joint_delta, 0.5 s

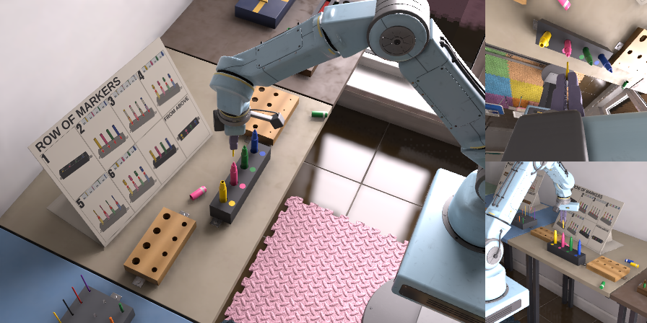R joints -7 38 10 90 -23 59 -31, 608 126 203, 2 1 -100, 55 -83 0, 3. Torso joints 519. Base. Camera 219 863 1207, 27 -55 -79, -89 -45 0

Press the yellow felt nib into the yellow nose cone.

R448533505473490497528497 B500500500
